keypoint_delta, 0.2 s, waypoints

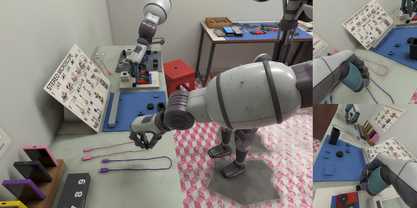R -117 575 929, -13 99 1, -49 -6 -87, 4, tips 22 45 152, 36 70 155, 8 68 154. L -38 565 435, 0 100 0, 94 0 -34, 5, tips 22 -44 152, 34 -68 154, 10 -71 154. Base. Camera 1478, 0 65 76, 100 1 0

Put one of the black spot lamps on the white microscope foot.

R496499519501500497500500509t503525490i495484493m500490495 L500500500495500501505500498t502477491i497513495m499513493 B500500500
